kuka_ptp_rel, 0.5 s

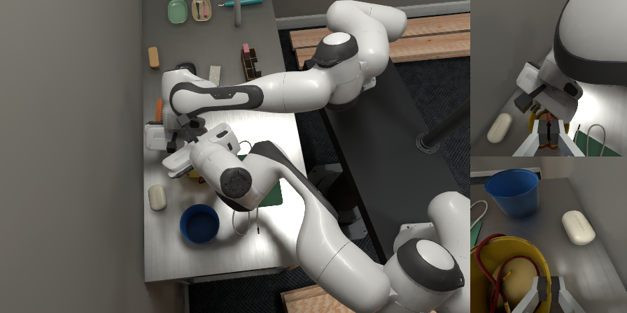R joints -118 -68 109 94 118 85 71, 762 -98 65, 21 75 -63, 96 -28 -1, 4. L joints -27 58 75 95 -42 25 -201, 705 -68 233, 28 -72 -63, -93 -36 0, 3. Camera 674 347 1087, -8 -37 -93, -97 25 -1

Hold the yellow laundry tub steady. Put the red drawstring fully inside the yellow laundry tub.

R: GRIP(0.4)
L: PTP_REL {A1 0.84, A2 -2.68, A3 7.31, A4 -8.87, A5 4.53, A6 12.44, A7 -2.61}
L: GRIP(0.0)
